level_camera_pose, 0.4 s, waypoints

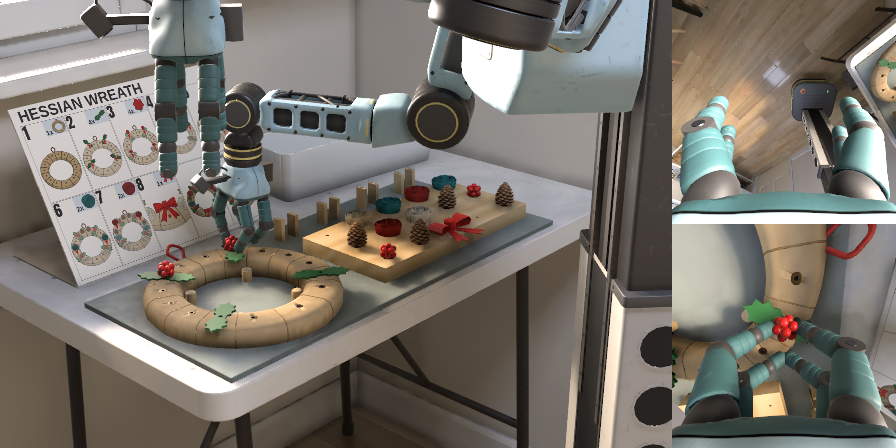R -158 695 1659, -4 100 2, -62 -4 79, 18, tips 19 -16 129, 19 18 130, -19 6 127, -19 -4 127. L -134 311 984, 0 100 0, -5 0 100, 112, tips 19 66 131, 19 -66 131, -19 -66 131, -19 66 131. Base. Camera 754, 0 37 93, 100 1 0
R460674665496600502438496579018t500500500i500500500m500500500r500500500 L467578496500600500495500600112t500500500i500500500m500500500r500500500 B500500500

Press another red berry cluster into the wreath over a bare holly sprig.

R460673665498600502438497579005t501500500i500499500m500499500r500499500 L466578496500600500495500600112
